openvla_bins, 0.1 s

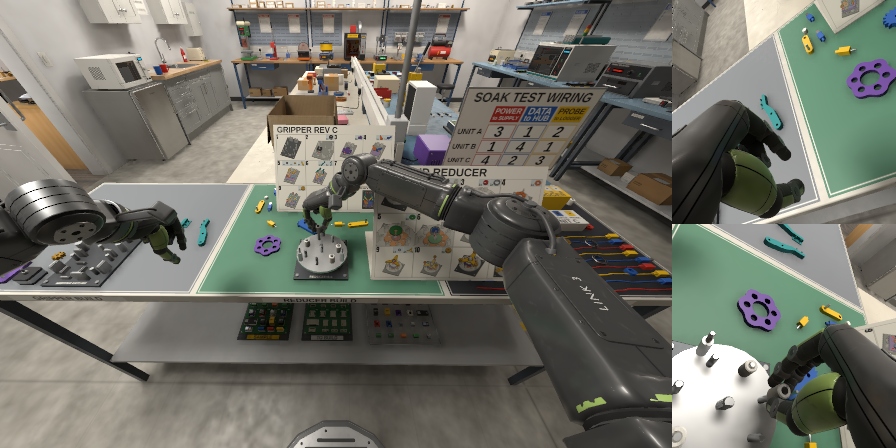R -50 10 641, 0 75 66, -93 -24 27, 8, tips 15 35 124, 24 57 126, 6 58 125, -10 43 56, -22 42 51. L -344 60 488, 0 74 67, 13 66 -74, 12, tips 15 -28 125, 15 -66 126, 6 -44 74, -10 -40 66, -21 -39 59. Base. Head 0 41. Camera 1400, 0 -75 -66

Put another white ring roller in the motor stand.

128 128 128 128 128 128 0 128 128 128 128 128 128 128 128 128 128 128 128 128 128 128 128 128 128 128 128 128 30 128 128 128 128 128 128 128 128 128 128 128 128 128 128 128 128 128 128 128 128
